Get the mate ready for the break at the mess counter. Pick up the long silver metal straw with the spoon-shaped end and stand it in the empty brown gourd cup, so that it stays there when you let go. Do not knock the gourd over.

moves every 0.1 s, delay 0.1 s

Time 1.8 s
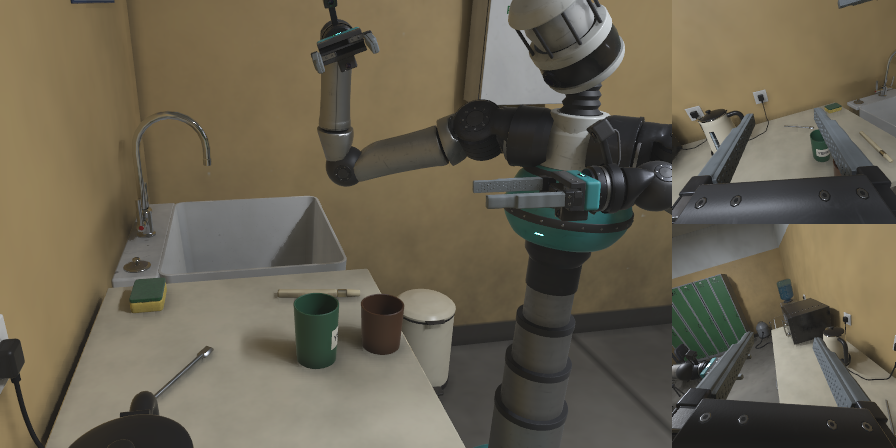C522 R507522475508507401406534495080e507584542 L552563431400507502503509600080e674574410

hold
R500502500 L500502500
R500508500e500509500 L500509500e500509500
R500517500e500517500 L500517500e500517500
R500523500e501523499 L500523500e500522500
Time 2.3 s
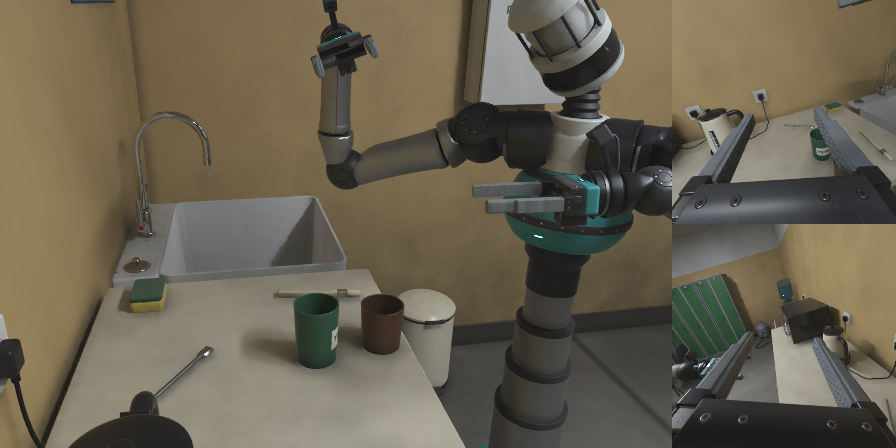C522 R507526475508507401406534495080e507588542 L552567431400507502503509600080e674578410

R500525500e501525498 L500525500e501523501
R500523500e501523499 L500523500e500523501
R500520500e500520500 L500520500e500520500
R500520500e500519501 L500519500e500519500
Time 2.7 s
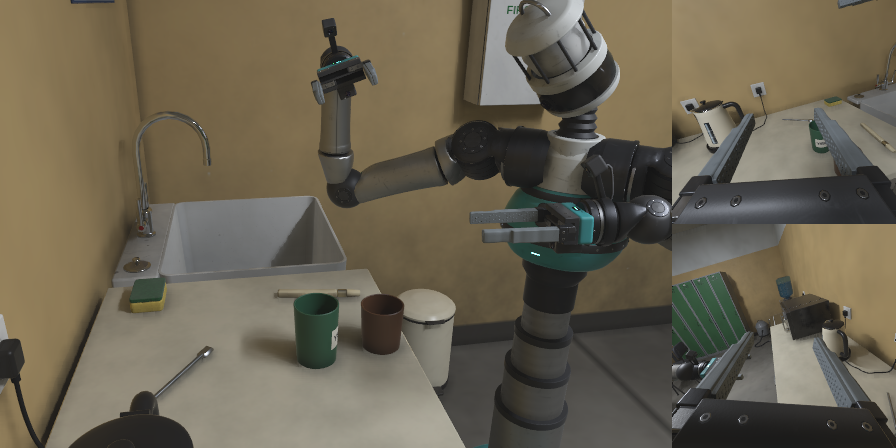C522 R507536475508507401406534495080e508599541 L552577431400507502503509600080e675588410

R500520500e500519501 L500519500e500519500
R500518500e499518500 L500518500e500519500
R500513500e498513502 L500514500e499516499
R500506500e498506503 L500507500e499508499
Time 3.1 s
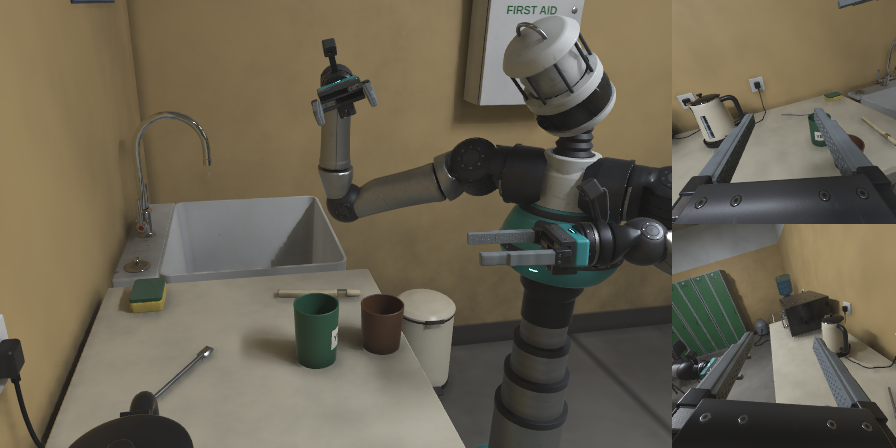C522 R507544475508507401406534495080e507606542 L552585431400507502503509600080e674597410

hold
R500500500 L500500500
hold
hold
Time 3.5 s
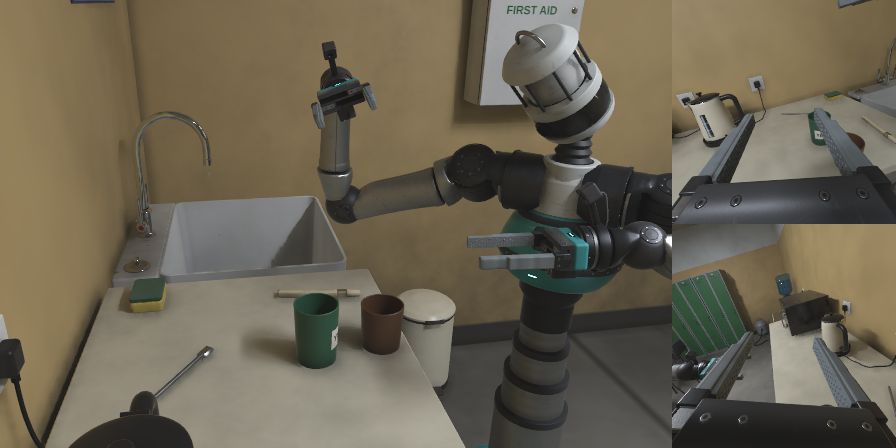C522 R507544475508507401406534495080e507607542 L552585431400507502503509600080e674597410

R492503495501501501495
R483505489503501501490
R473508484505502502500
R466512480507502503495
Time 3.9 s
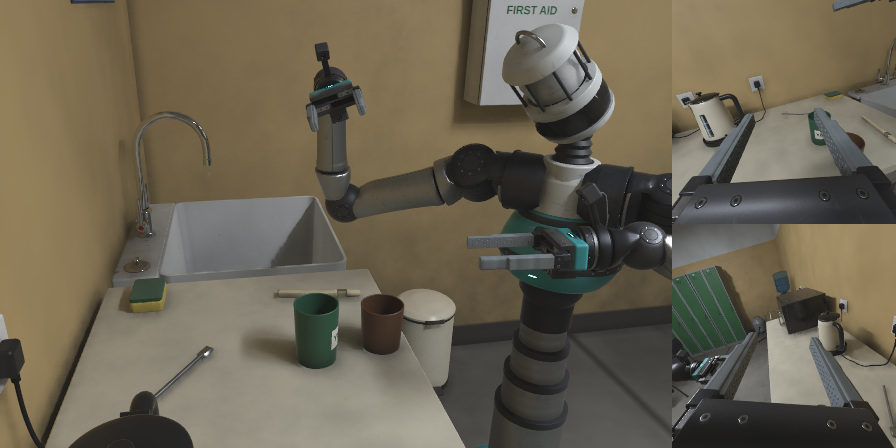C522 R500546471506512401405532498070e507605543 L552585431400507502503509600080e674597410

R462515478508503503500
R460517477509504504496
R459519477509504505500e495483496
R459522477510504504495e494485487
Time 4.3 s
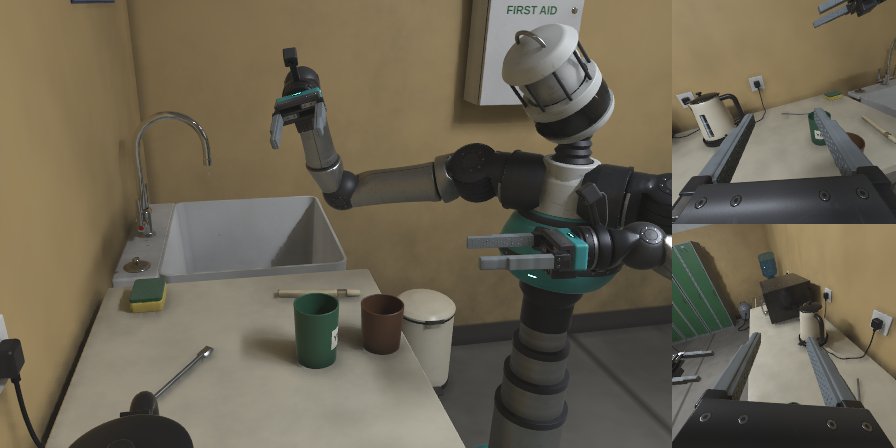C522 R483553461501525403404527506061e505597543 L552585431400507502503509600080e674597410

R460525477511505504500e495489483
R462528479511505505495e495491480
R464531480511504505500
R464533481511504505495
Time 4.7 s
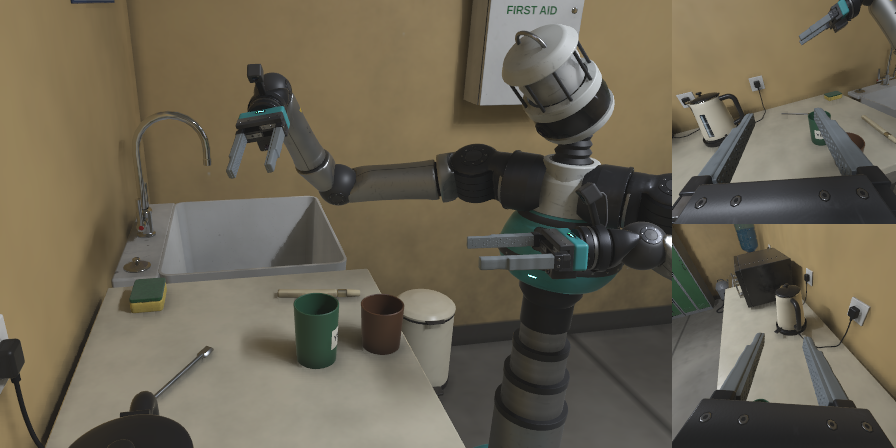C522 R466565451493541409403518516051e503593534 L552585432400507502503509600080e674597410

R467536482511505505500
R469538484512505505495
R472540485512505505500
R474542486511504505500
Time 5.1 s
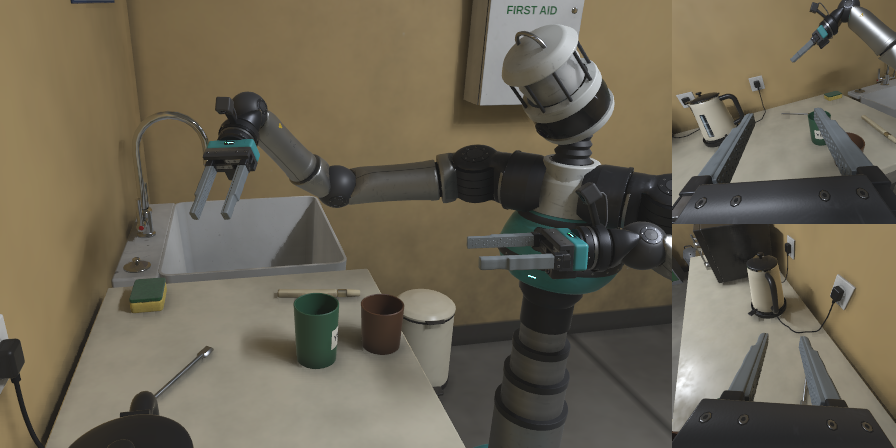C522 R451582444484555418403508524041e502592526 L552585431400507502503509600080e674597410

R476545488511504505500
R478545490511505505500
R481547491511505505500
R483548491511504505500
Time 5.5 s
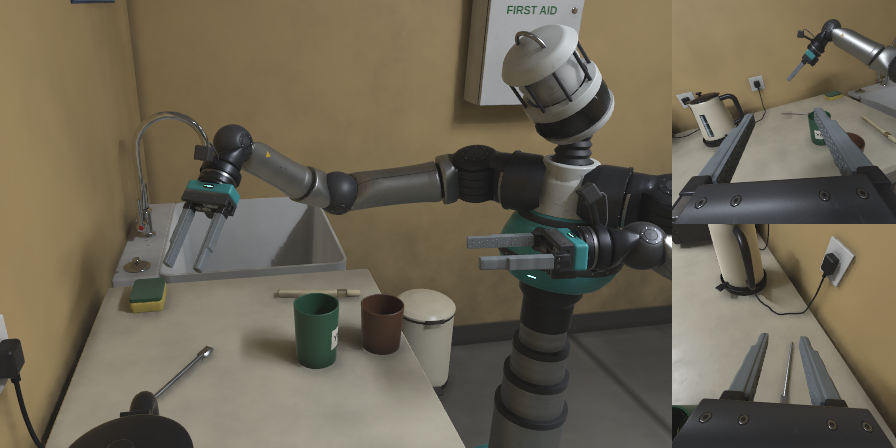C522 R442602439475566429405496531041e503594520 L552585431400507502503509600080e674597410

R485548492511504505500
R487548493510504504500
R489549494509503504500
R490548495508503504500
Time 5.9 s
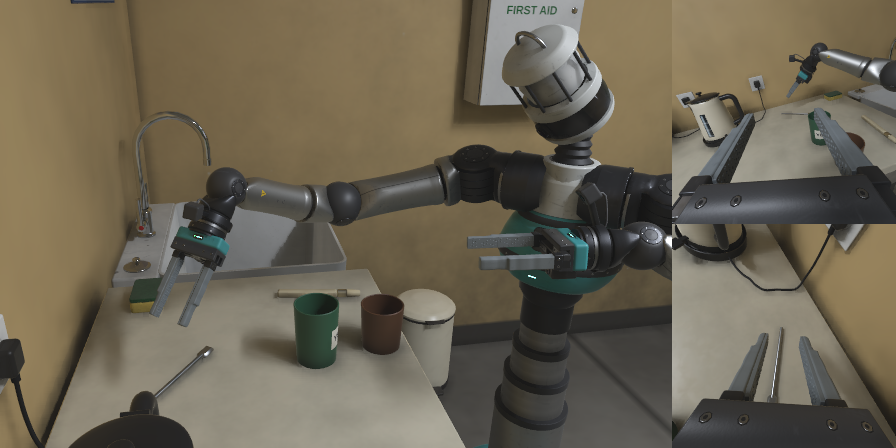C522 R435624436467574442407485534041e504598513 L552585431400507502503509600080e674597410

R492543495507503503500
R494538496505502502500
R496528497
R498519498
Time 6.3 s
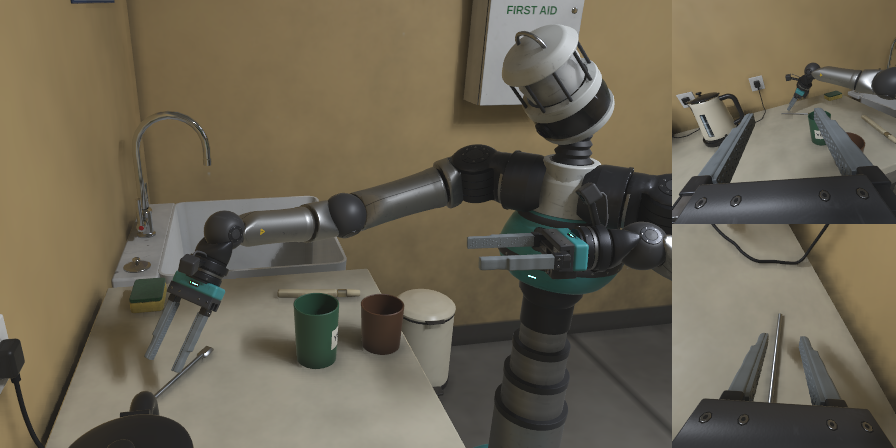C522 R433640434463577448409480536041e506601508 L552585431400507502503509600080e674597410

R499509498
R500503499
R500500500
hold
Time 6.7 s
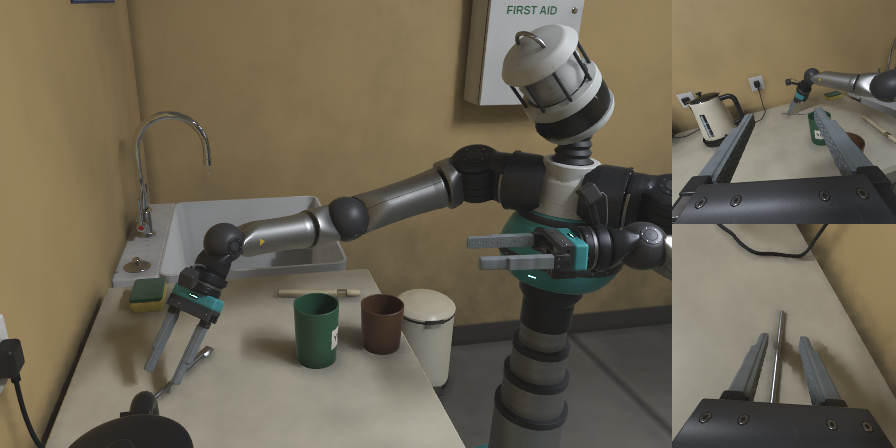C522 R432643433463577448409480536041e507602507 L552585431400507502503509600080e674597410

hold
R500502500
R500505500501501500489
R501506500
R501505500500500501483
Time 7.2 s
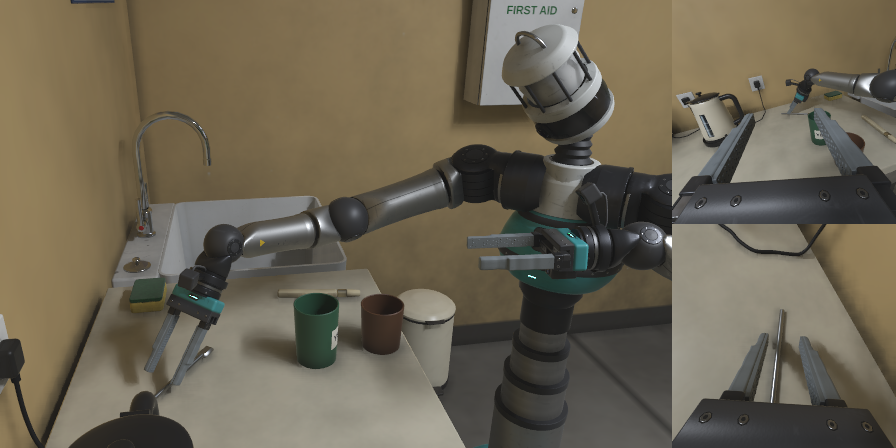C522 R432644433462577449409479536032e507602507 L552585431400507502503509600080e674597410

R500506500
R499506500500501500500
R500505499
R500505500
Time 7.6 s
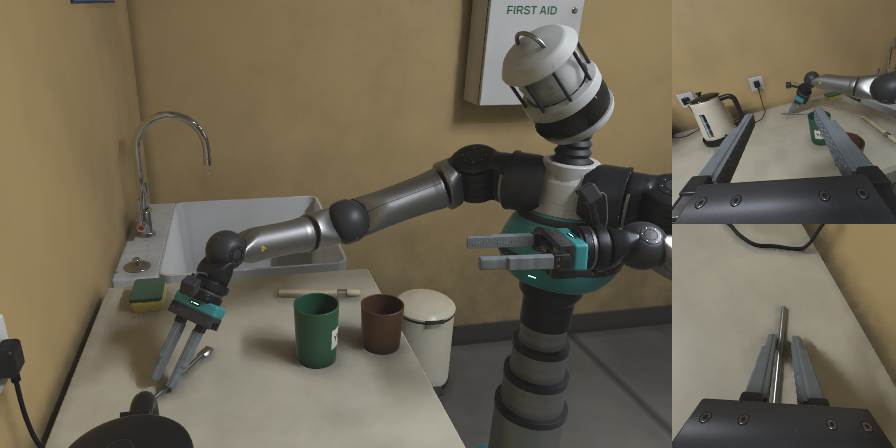C522 R432647433461577449410479537020e507604507 L552585431400507502503509600080e674597410

R500505501
R500504500
R500500500
hold
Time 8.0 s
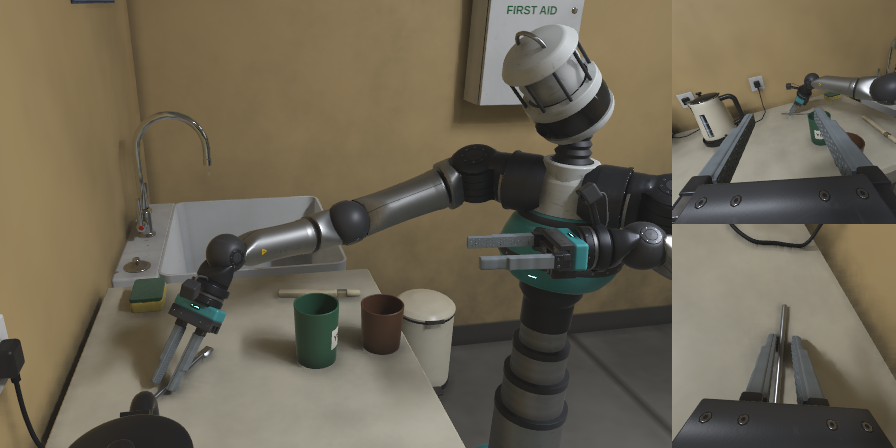C522 R432648433461577449410479537020e507604507 L552585432400507502503509600080e674597410

hold
hold
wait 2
R500501500500500500480
R500502500
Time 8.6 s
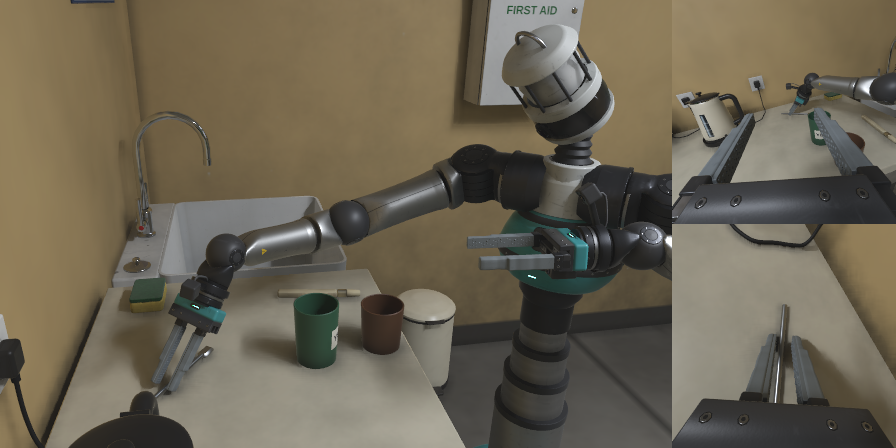C522 R432648433461577449410479537018e507604507 L552585431400507502503509600080e674597410

hold
hold
hold
R501491500
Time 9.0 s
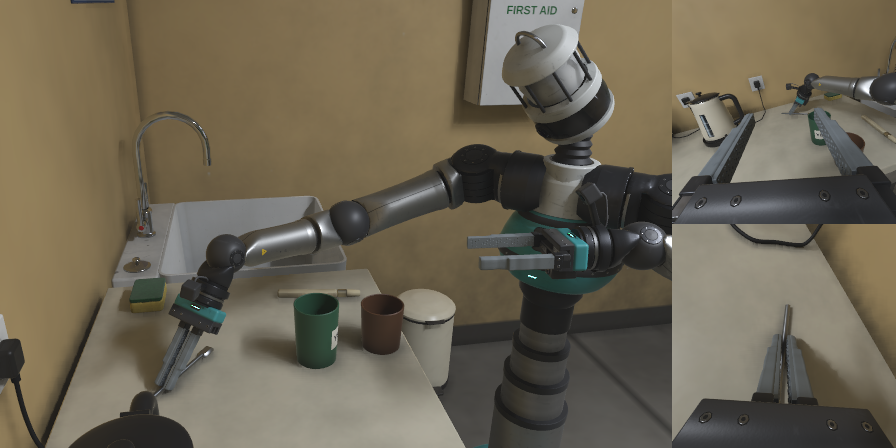C522 R432648433461577449410479537006e508604507 L552585431400507502503509600080e674597410

R504479500499500500500
R508467499495498500500
R513460499492495499500
R519456500490494499500
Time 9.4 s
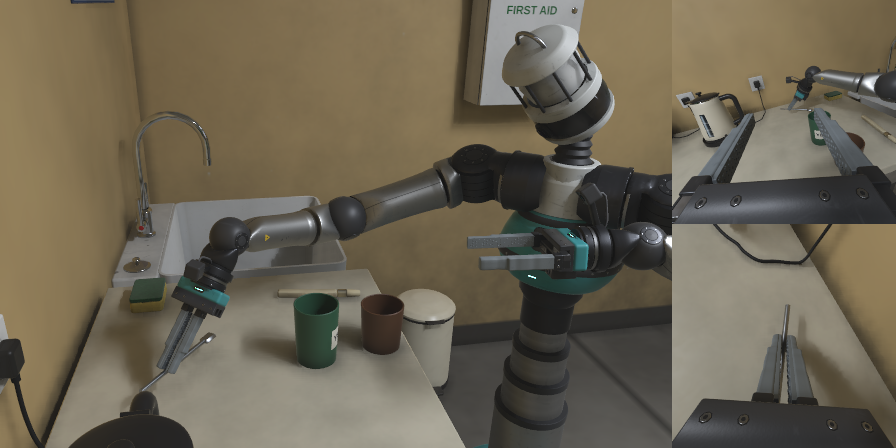C522 R436635433463574443408481535006e505603514 L552585431400507502503509600080e674597410

R524453500489493499500
R529455501488492498500
R533457502487492498500
R537460503487492499500
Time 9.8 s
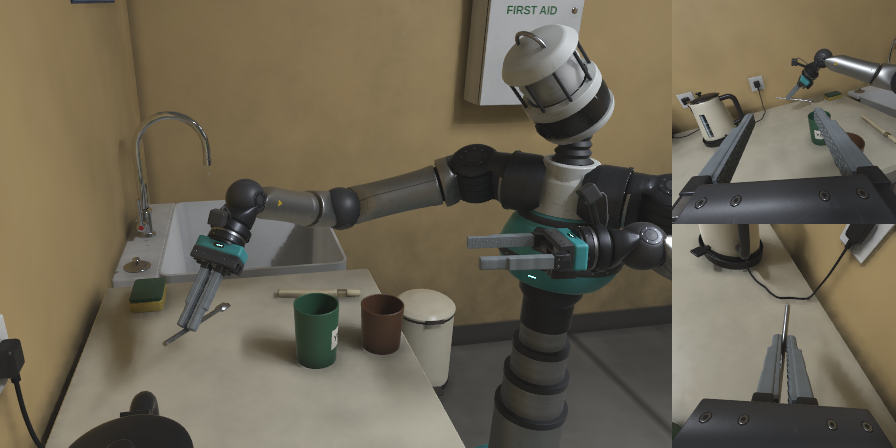C522 R449615434471563428405488528006e504602527 L552585431400507502503509600080e674597410

R540463504486491499500
R543467505486491498500
R545471507486491498500e506500535
R546474509485491499500e509500537
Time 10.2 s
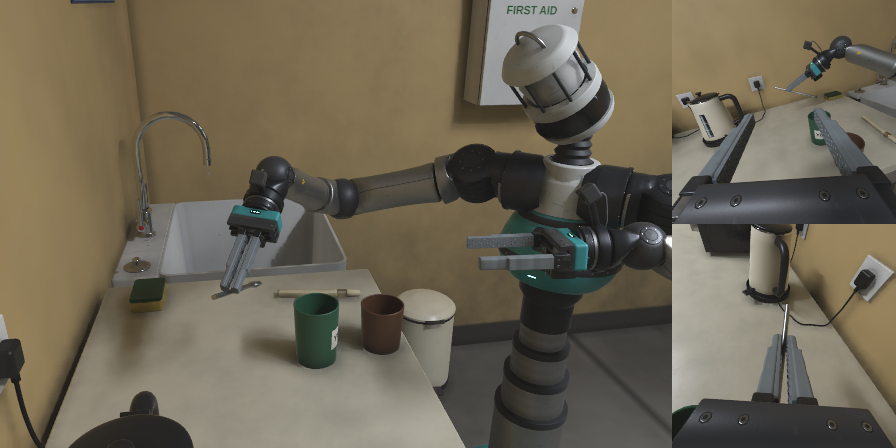C522 R468601437482547414402495517006e506602543 L552585431400507502503509600080e674597410

R546478509485490499500e511498538
R546483509486490498500e513509529
R544487509487491498500e516527518
R544490511486492498500e520537512
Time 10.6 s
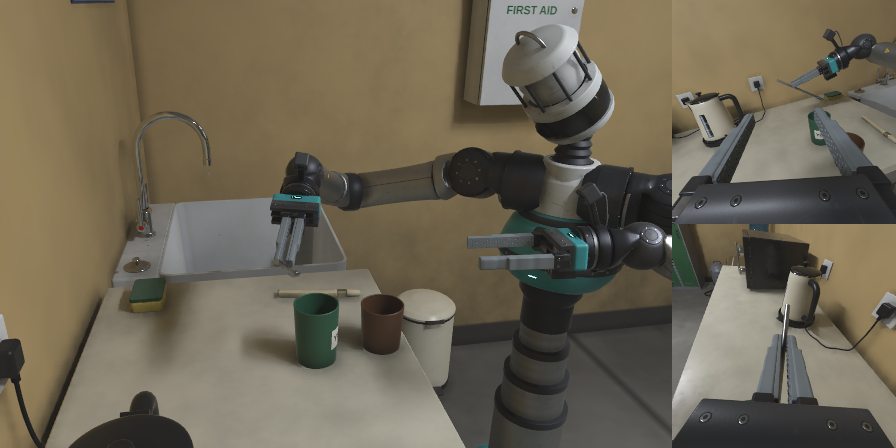C522 R488593441496529404400499504006e511607555 L552585431400507502503509600080e674597410

R547492514485491498500e526544511
R550496516485491499500
R550501516485491499500
R546505515487492499500
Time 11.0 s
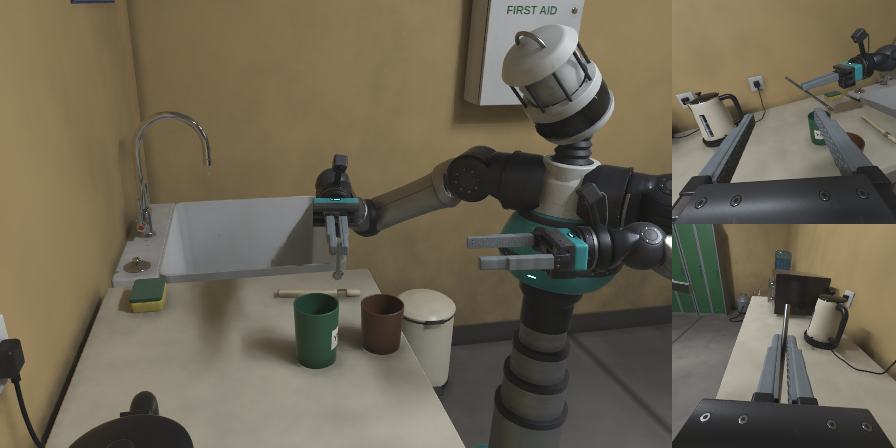C522 R510592448509507401400500491006e525626559 L552585431400507502503509600080e674597410

R540509513489493499500
R532510510492495499500
R523509506495497499500
R513507503
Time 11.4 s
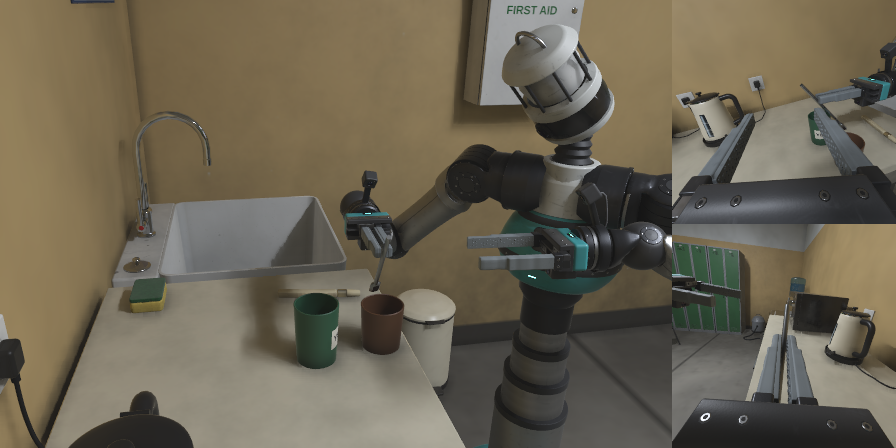C522 R525595452517494402401500483006e540638561 L552585431400507502503509600080e674597410

R505504501499499500500
hold
hold
hold
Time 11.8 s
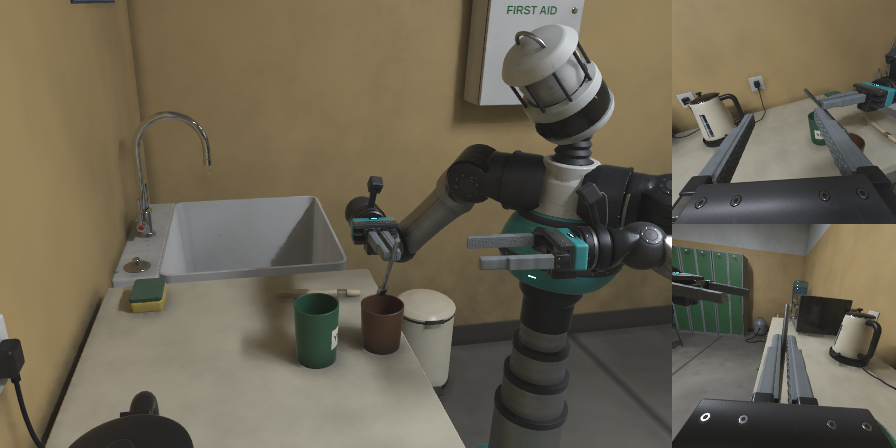C522 R526596453518493402402500482006e541639561 L552585431400507502503509600080e674597410

R500508502
R500517504
R500525506
R501531507
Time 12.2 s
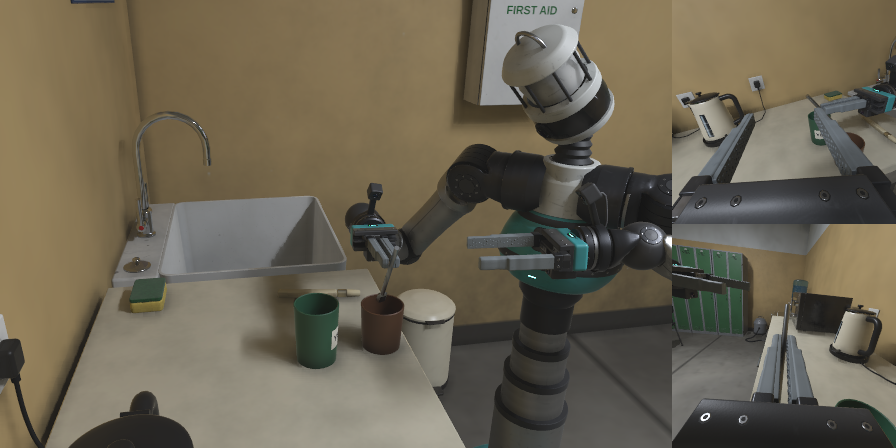C522 R526604455517493402402500483006e548642562 L552585431400507502503509600080e674597410

R501534508
R501533508
R500528507
R500521505
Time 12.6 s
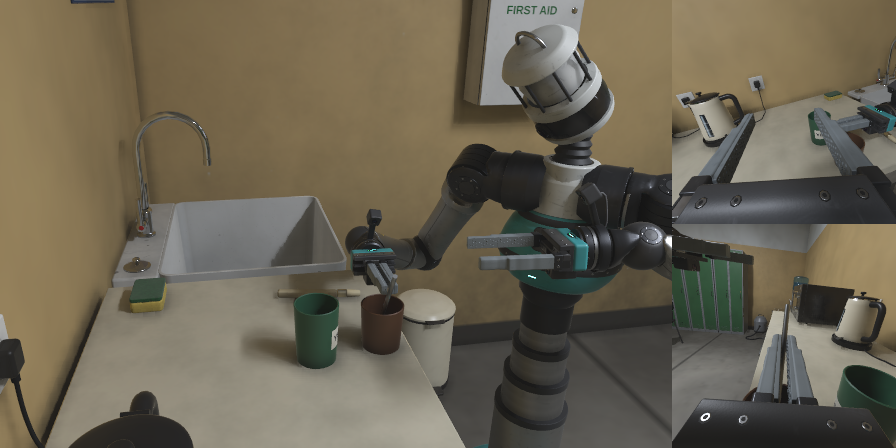C522 R526616458517493402401500483006e559645562 L552585431400507502503509600080e674597410

R500514503501500500500
R500508502
R500504501
hold
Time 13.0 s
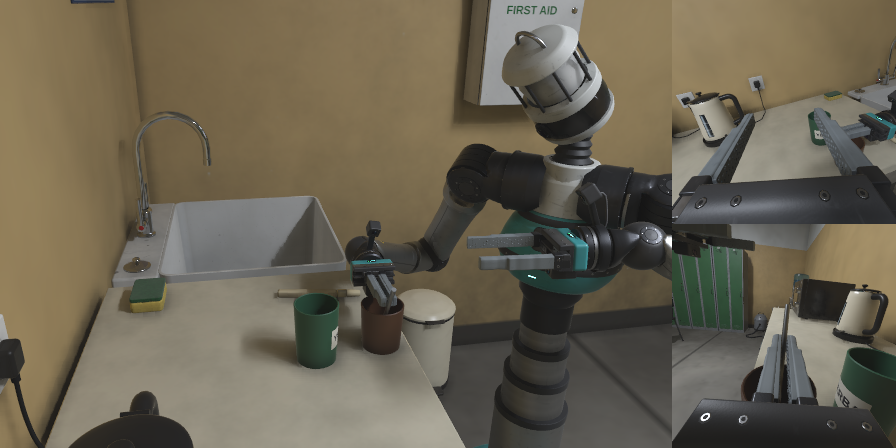C522 R526620459517493402401500483006e562646563 L552585431400507502503509600080e674597410

hold
hold
R500500500500500500527
hold
hold
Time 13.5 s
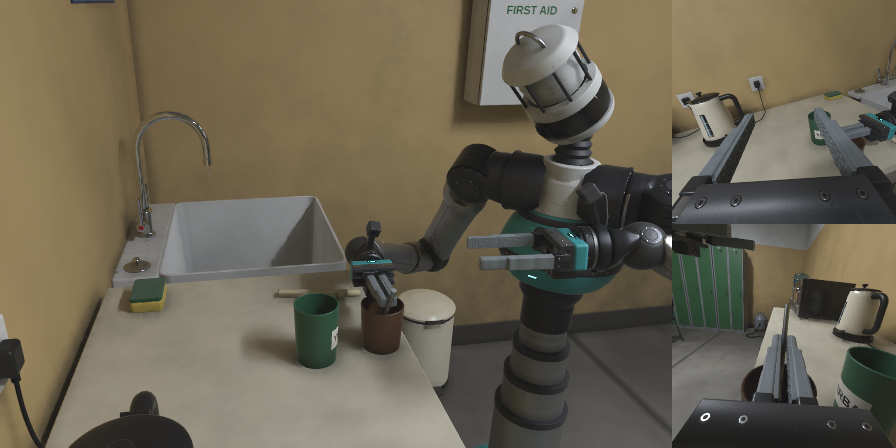C522 R526621458517494402401500483013e562646563 L552585431400507502503509600080e674597410

hold
hold
hold
R499498504500500500514
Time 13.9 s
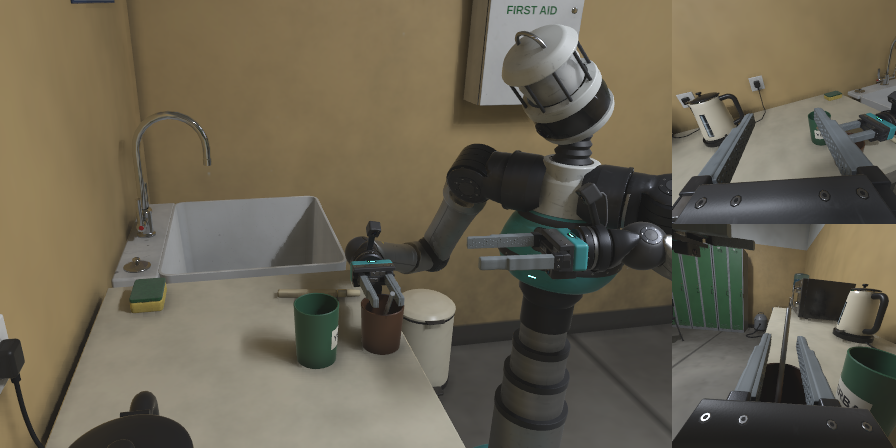C522 R526621458517493402401500483033e562646563 L552585431400507502503509600080e674597410

R498494511
R497490517504500500521
R496487520508500501500
R495485521511500502509
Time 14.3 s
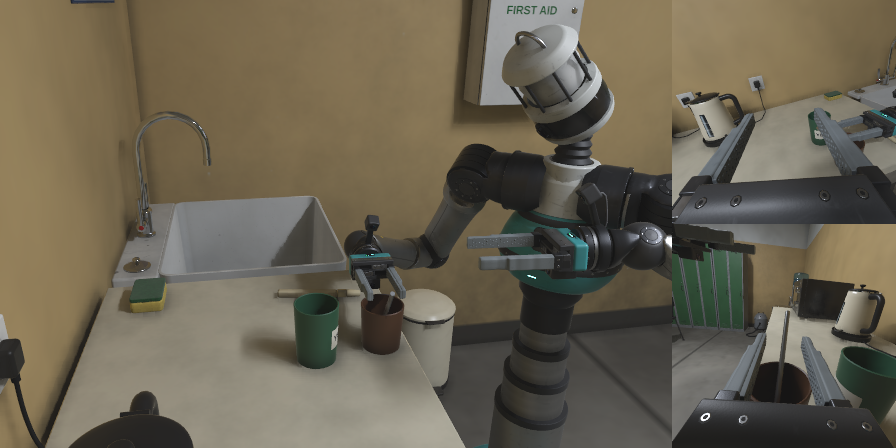C522 R525618464517498401401500483054e560642568 L552585431400507502503509600080e674597410

R496484520513500503500
R497483517514500503507
R497481515514500502500
R497481514513500502506
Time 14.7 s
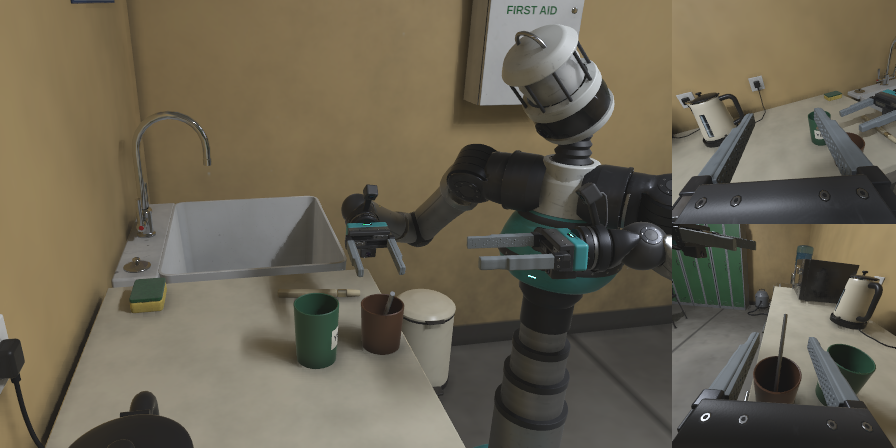C522 R524611472517519403401500483067e550630578 L552585431400507502503509600080e674597410

R498481511512500502500
R499483508510500501507
R499486506507500501500
R499490504504499501500
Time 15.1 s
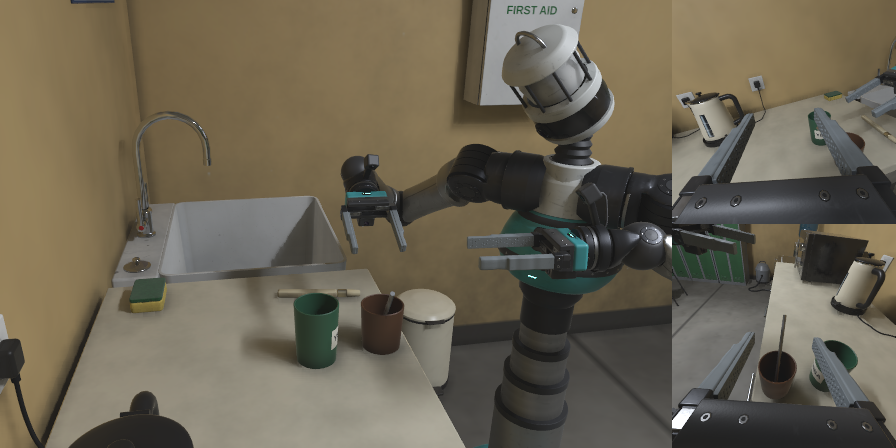C522 R523603477516536408401500483080e540620580 L552585431400507502503509600080e674597410

hold
hold
hold
hold
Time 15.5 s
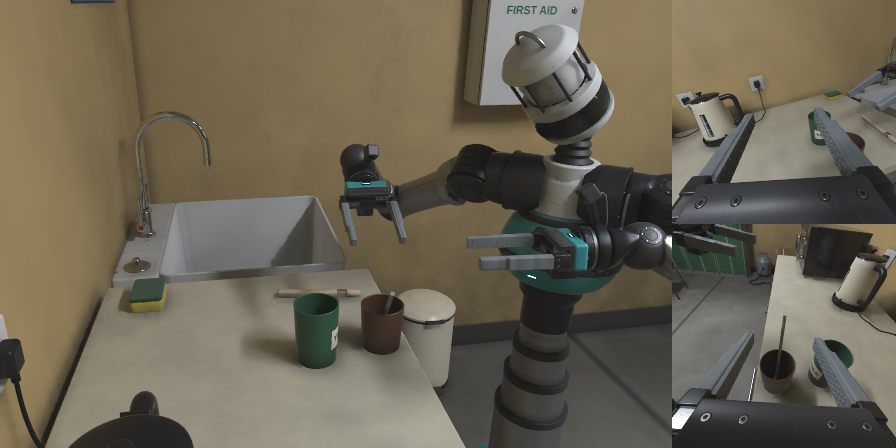C522 R523601478516538409402500482080e539619580 L552585431400507502503509600080e674597410

hold
hold
hold
hold
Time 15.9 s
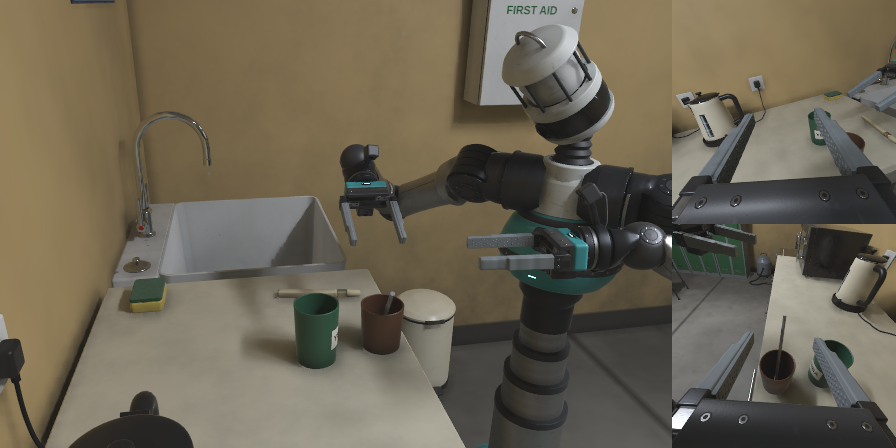C522 R523601478516538409402500482080e539619580 L552585431400507502503509600080e674597410

hold
hold
hold
hold
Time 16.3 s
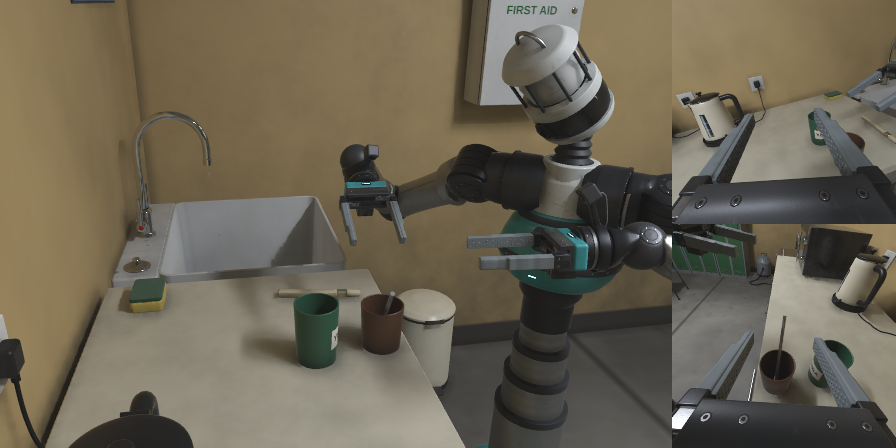C522 R523601478516538409402500482080e539619580 L552585431400507502503509600080e674597410

done
